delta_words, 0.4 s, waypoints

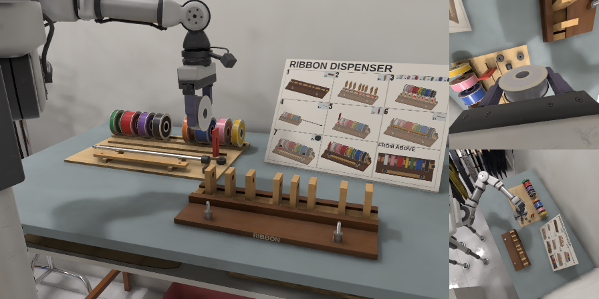R -62 223 871, 1 100 0, -34 0 -94, 83. Base. Camera 383, -1 33 94, 100 2 0

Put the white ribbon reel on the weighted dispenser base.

R right 46 down 9 near 133 tipaway 0 close 5 B500500500
